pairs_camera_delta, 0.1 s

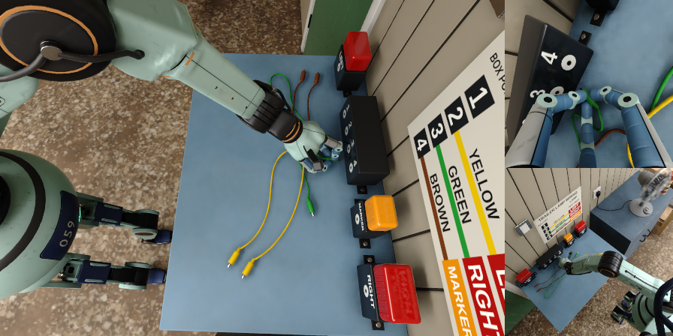R 192 -25 679, 71 36 61, -70 20 69, 9, tips 0 -12 144, 12 3 144, -13 3 143. Base. Camera 628, 0 -39 -92

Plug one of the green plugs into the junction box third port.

position x=+1 y=+2 z=+3 rotation rx=+0.0 ry=-0.1 rz=+0.0 grip=-9 thumb thumb_x=+0 thumb_y=+3 thumb_z=-1 index index_x=-8 index_y=-1 index_z=-3 middle middle_x=+8 middle_y=-1 middle_z=-3 | base forward=+0 left=+0 turn_left=+0.0
